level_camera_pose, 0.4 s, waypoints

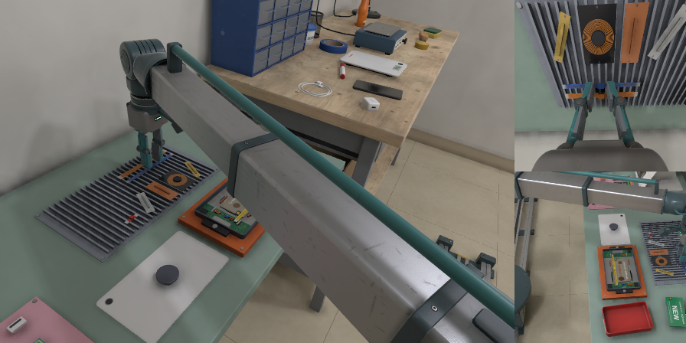R -194 472 674, 0 100 0, -51 0 -86, 22. Camera 509, 6 58 81, 99 -10 0
R452618418500600500449500414022

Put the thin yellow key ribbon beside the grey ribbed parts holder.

R485614404500600500449500414022
